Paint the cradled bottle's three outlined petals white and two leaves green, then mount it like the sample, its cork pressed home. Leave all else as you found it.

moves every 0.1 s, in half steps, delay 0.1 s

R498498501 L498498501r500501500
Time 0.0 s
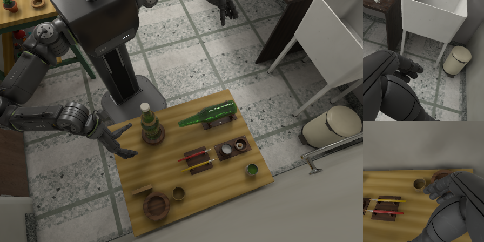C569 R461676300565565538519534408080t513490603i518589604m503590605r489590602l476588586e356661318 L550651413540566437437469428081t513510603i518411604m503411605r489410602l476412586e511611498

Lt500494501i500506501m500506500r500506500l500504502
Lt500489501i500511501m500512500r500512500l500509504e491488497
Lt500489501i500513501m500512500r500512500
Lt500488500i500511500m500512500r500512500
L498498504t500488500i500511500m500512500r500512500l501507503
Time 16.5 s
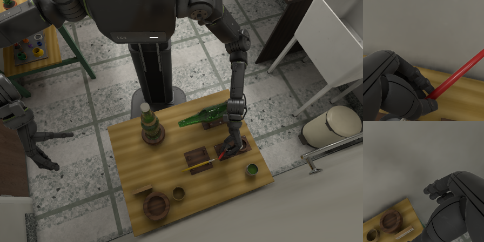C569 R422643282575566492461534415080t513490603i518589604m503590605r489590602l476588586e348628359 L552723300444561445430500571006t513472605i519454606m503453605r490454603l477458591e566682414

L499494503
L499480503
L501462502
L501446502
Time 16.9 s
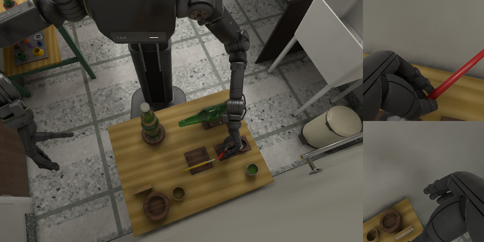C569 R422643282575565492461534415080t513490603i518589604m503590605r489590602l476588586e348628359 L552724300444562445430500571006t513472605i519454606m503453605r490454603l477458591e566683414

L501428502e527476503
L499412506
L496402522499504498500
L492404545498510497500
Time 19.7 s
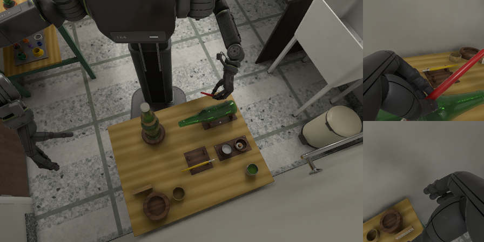C569 R422643282575565492461534415080t513490603i518589604m503590605r489590602l476588586e348628359 L542709361438570465467517593006t513472605i517454606m503453605r489455602l477458591e540664466

hold
L504510492t499488496e493520490
L509518484e488536479
L508518480e490538478
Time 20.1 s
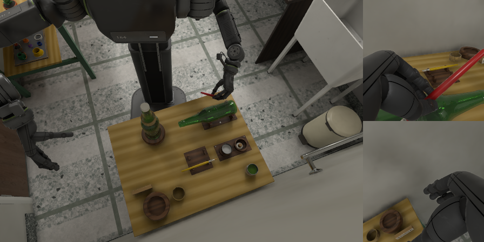C569 R421643282575565492461534415080t513490603i518589604m503590605r489590602l476588586e348628359 L542709361438570465467517593006t513472605i517454606m503453605r489455602l477458591e540664466

L506508484
L504500488
L503492491
L502490489
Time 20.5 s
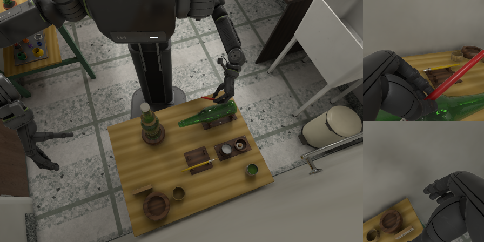C569 R422643282575565492461534415080t513490603i518589604m503590605r489590602l476588586e348628359 L544711358438570465467517593007t513473605i517454606m503453605r489455602l477458591e539669462

L503488486
L502490482
L504490481
L504492478
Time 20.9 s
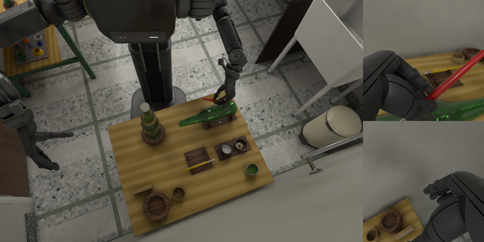C569 R422643282575565492461534415080t513490603i518589604m503590605r489590602l476588586e348628359 L544709355438570465467517593007t513473605i517454606m503454605r489455602l477458591e542670461

L504494478
L506498477
L505500479
L504494485
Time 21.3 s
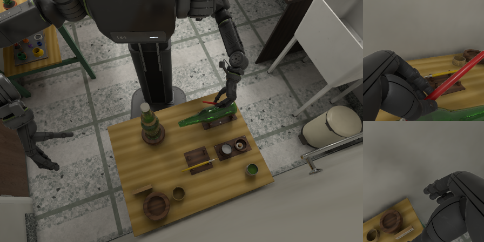C569 R422643282575565492461534415080t513490603i518589604m503590605r489590602l476588586e348628359 L545708351438570465467517593007t513473605i517454606m503454605r489455602l477458591e545671458

L502486496
L502480513
L503482529
L503488539e468490524
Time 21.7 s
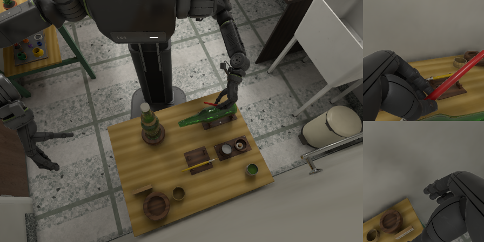C569 R422643282575565492461534415080t513490603i518589604m503590605r489590602l476588586e348628359 L545707349438570465467517593006t512473605i517454606m503454605r489455602l477458591e547672457

L501498540e455500519
L500502529e461506510
hold
L501500504
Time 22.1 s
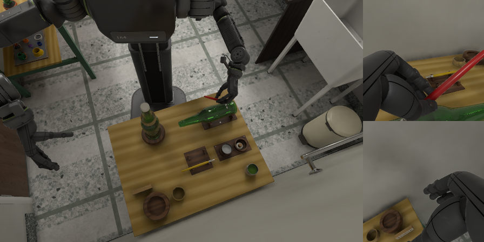C569 R422643282575565492461534415080t513490603i518589604m503590605r489590602l476588586e348628359 L546706355438570465467517593006t512473605i517454606m503454605r489455602l477458591e540670461

hold
hold
L497508514
L494518523
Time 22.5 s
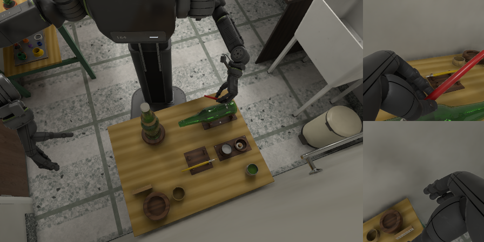C569 R422643282575565492461534415080t513490603i518589604m503590605r489590602l476588586e348628359 L546706356438570465467517593006t512473605i517454606m503454605r489455602l477458591e540671461

L494530526
L494534519
L496526508500502500500
L496514498
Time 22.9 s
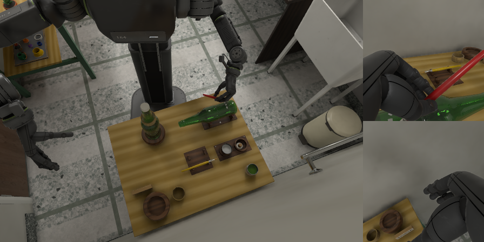C569 R421643282575565492461534415080t513490603i518589604m503590605r489590602l476588586e348628359 L545709359438570465467517593006t512473605i517454606m503454605r489455602l477458591e536671463

L493502490
L489496488
L486490487
L487488485
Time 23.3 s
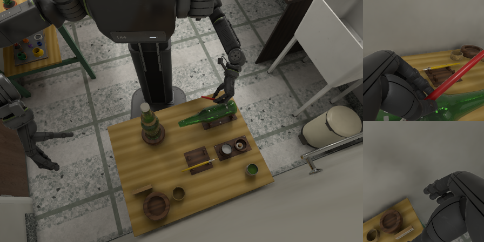C569 R422643282575565492461534415080t513490603i518589604m503590605r489590602l476588586e348628359 L543712358437570465468517593007t513473605i517454606m503454605r489455602l477458591e536672462

L487488482
L489488481
L492486491
L496486505
